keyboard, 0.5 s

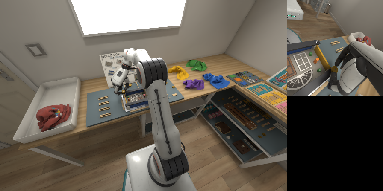R -168 586 578, -1 100 1, -65 0 -76, 12, tips 24 43 154, 25 90 157, 9 62 105, -14 57 93, -30 55 84. Base. Camera 669, 0 74 68, 100 0 0

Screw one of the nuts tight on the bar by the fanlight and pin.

> r1 w1 x8 thumb 0 4 1 index 1 -8 -1
